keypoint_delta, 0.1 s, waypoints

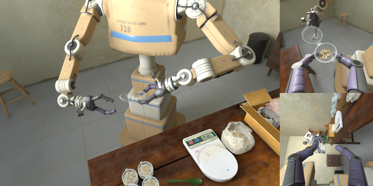R -190 565 587, 97 5 -22, -5 100 1, 50, tips 0 -33 146, 0 33 147. L -51 557 626, -84 51 17, 20 0 98, 40, tips 0 27 146, 0 -29 146. Camera 1458, -7 65 76, 99 10 0

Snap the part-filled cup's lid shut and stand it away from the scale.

R500500500501495500500504499t500500500i500500500 L500500501497500484504500513t500490497i500513497
